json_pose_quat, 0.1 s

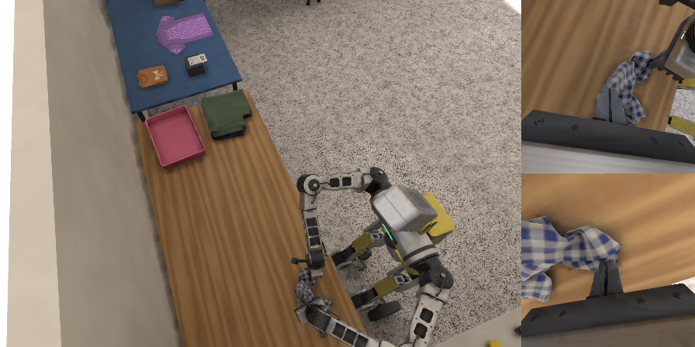R 397 -28 813, 1 -2 -100, -17 -98 1, 2. L 504 103 913, 8 -49 -87, -99 -14 -1, 2. Base. Camera 682 345 2393, -13 -51 -85, -94 33 -5
{"right": {"position": [0.397, -0.028, 0.813], "rotation": [0.007, 0.996, -0.088, 0.005], "gripper": 0.002}, "left": {"position": [0.504, 0.103, 0.913], "rotation": [0.163, 0.728, -0.635, 0.199], "gripper": 0.002}, "base": [0.000, 0.000, 0.000]}

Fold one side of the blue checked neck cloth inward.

{"right": {"position": [0.401, -0.037, 0.834], "rotation": [0.013, 0.999, -0.043, 0.013], "gripper": 0.000}, "left": {"position": [0.500, 0.103, 0.921], "rotation": [0.155, 0.724, -0.641, 0.202], "gripper": 0.000}}
